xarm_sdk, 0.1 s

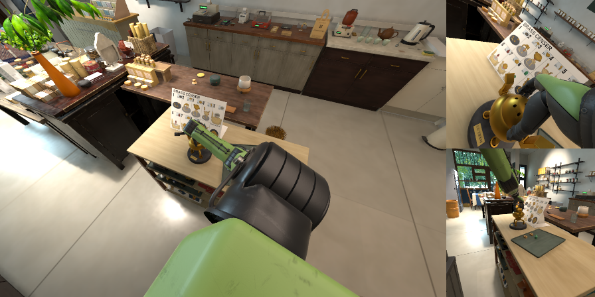R 537 -471 167, -1 0 -100, 59 -81 -1, 79, tips 15 0 125, 24 94 126, 7 94 125, -10 40 61. Base. Head -58 54. Camera 89 -62 866, 31 -50 -81, -85 -53 0
arm.set_servo_cartesian([536.7, -470.5, 166.5, -179.5, 0.2, 35.9])
arm.set_gripper_position(698)
arm.move_thumb(15.0, -0.2, 124.7)
arm.move_index(23.9, 93.8, 125.6)
arm.move_middle(6.5, 93.5, 125.4)
arm.move_ring(-9.8, 40.4, 60.6)
base.move(0.0, 0.0, 0.0)
head.move(-58.0, 54.0)

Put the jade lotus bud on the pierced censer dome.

arm.set_servo_cartesian([536.8, -470.8, 178.4, -179.8, 0.2, 35.1])
arm.set_gripper_position(702)
arm.move_thumb(14.8, 0.3, 124.7)
arm.move_index(23.8, 93.4, 125.6)
arm.move_middle(6.5, 93.3, 125.4)
arm.move_ring(-9.9, 39.7, 64.5)
head.move(-57.8, 54.0)
